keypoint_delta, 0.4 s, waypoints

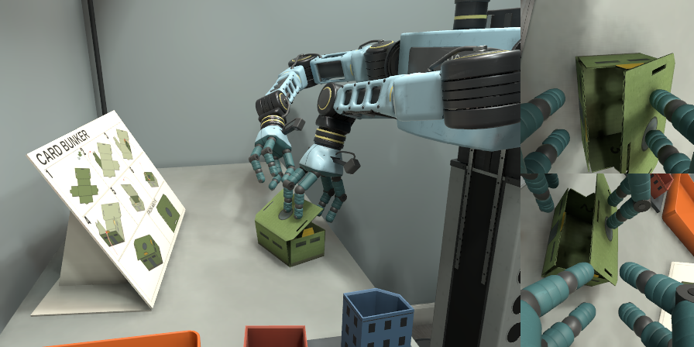R 23 278 867, -3 59 -81, -65 -62 -43, 19, tips 19 -18 131, 19 17 131, -19 17 131, -19 -18 131. L 92 318 768, -27 95 -15, -82 -31 -47, 64, tips 19 40 131, 19 -40 131, -19 -39 131, -19 40 131. Base. Camera 1204, -1 29 96, 100 2 0

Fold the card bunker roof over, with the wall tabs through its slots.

R500500500497497498503503502t500500500i500500500m500500500r500500500 L509507505504502503497499499t500500500i500500500m500499500r500500500 B500500500
